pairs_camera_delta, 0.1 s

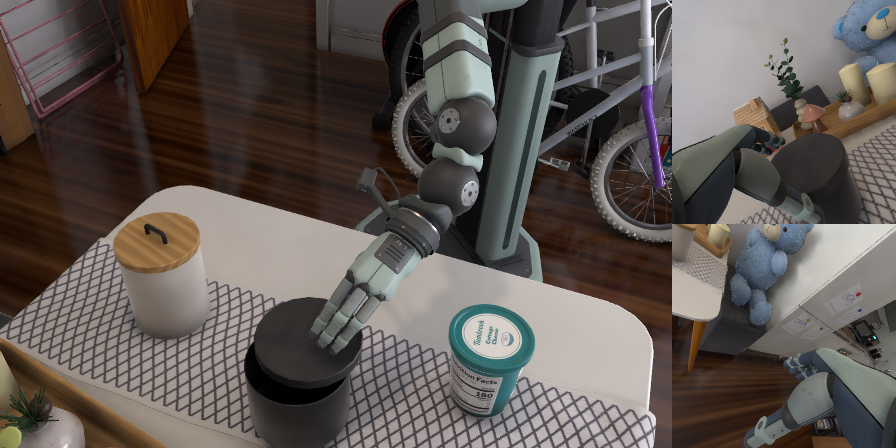R -194 -452 1196, 0 77 64, -93 23 -28, 81, tips 13 -10 103, 18 89 104, 3 90 105, -11 90 102. L -3 105 747, -54 75 38, 31 -24 92, 81, tips 13 11 103, 17 -86 105, 3 -90 105, -11 -90 102. Camera 683, 0 -77 -64

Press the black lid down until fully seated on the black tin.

R: position x=+0 y=+0 z=+0 | L: position x=-1 y=+4 z=-4 thumb thumb_x=+0 thumb_y=+0 thumb_z=+0 index index_x=+0 index_y=-3 index_z=-1 middle middle_x=+0 middle_y=+1 middle_z=+0 ring ring_x=+0 ring_y=+0 ring_z=+0
